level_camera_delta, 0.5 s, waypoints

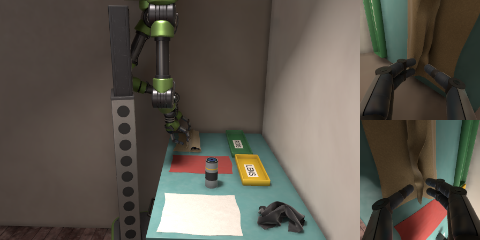R 24 643 1728, 63 78 -3, 78 -63 -4, 24, tips 0 -21 145, 12 20 146, -12 20 147. L 41 638 1927, 63 78 -4, -77 63 5, 17, tips 0 17 145, 12 -16 146, -12 -16 146. Base. Camera 1491, 0 28 96, 100 1 0

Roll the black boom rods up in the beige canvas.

R498471500501500517501t500499500i500500500m500500500 L496474500501500514508t500504500i500496500m500496500 B500500500
